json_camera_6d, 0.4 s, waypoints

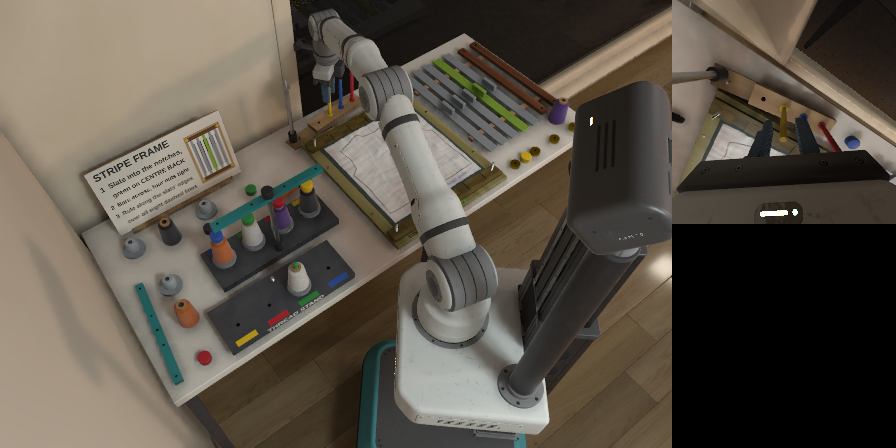R -21 -371 1601, 3 58 81, 29 -78 55, 32. Base. Camera 1998, -4 -57 -82
{"arm": {"position": [-0.021, -0.371, 1.601], "rotation": [-0.956, -0.219, 0.195, 0.292, -0.784, 0.548], "gripper": 0.032}, "base": [0.000, 0.000, 0.000]}

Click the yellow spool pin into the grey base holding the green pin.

{"arm": {"position": [-0.021, -0.372, 1.600], "rotation": [-0.956, -0.219, 0.195, 0.292, -0.788, 0.543], "gripper": 0.000}, "base": [0.000, 0.000, 0.000]}
